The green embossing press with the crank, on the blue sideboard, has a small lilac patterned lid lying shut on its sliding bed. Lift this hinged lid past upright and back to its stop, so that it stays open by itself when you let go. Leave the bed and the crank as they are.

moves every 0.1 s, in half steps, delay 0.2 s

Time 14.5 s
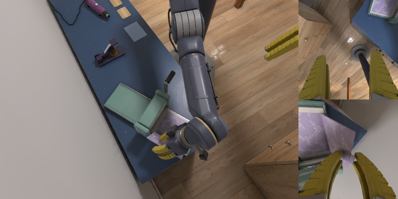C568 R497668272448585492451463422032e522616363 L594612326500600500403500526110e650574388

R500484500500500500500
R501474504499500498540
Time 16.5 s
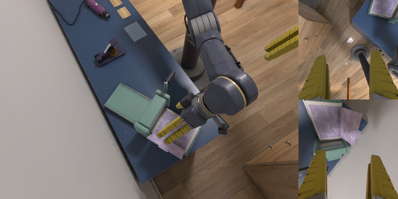C568 R506642288447585493450463422110e540628371 L594612326500600500403500526110e650574388

hold
hold
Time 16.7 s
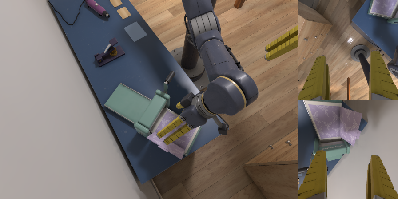C568 R506642288447585493450462422110e540628371 L594612326500600500403500526110e650574388

hold
hold
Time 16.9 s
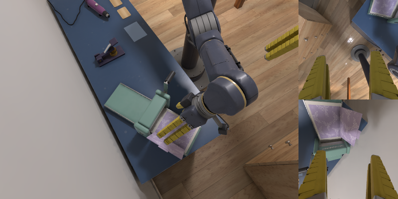C568 R506642288447585493450462422110e540628371 L594612326500600500403500526110e650574388

done
